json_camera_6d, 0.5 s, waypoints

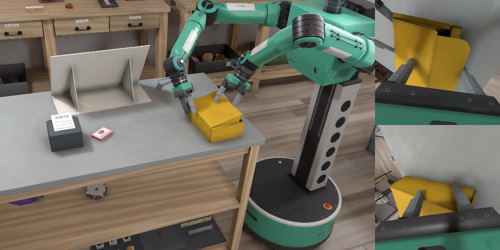R 11 -59 1724, 33 94 10, -39 4 92, 60. L 164 -100 1755, -50 81 29, 75 24 62, 92. Base. Camera 1823, 7 -83 -56
{"right": {"position": [0.011, -0.059, 1.724], "rotation": [-0.860, 0.343, -0.378, -0.390, 0.038, 0.920], "gripper": 0.060}, "left": {"position": [0.164, -0.100, 1.755], "rotation": [-0.433, -0.528, 0.730, 0.747, 0.243, 0.619], "gripper": 0.092}, "base": [0.000, 0.000, 0.000]}

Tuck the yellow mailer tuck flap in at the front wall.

{"right": {"position": [0.017, -0.057, 1.726], "rotation": [-0.847, 0.366, -0.386, -0.401, 0.038, 0.915], "gripper": 0.060}, "left": {"position": [0.140, -0.117, 1.727], "rotation": [-0.433, -0.525, 0.733, 0.845, 0.047, 0.533], "gripper": 0.090}, "base": [0.000, 0.000, 0.000]}
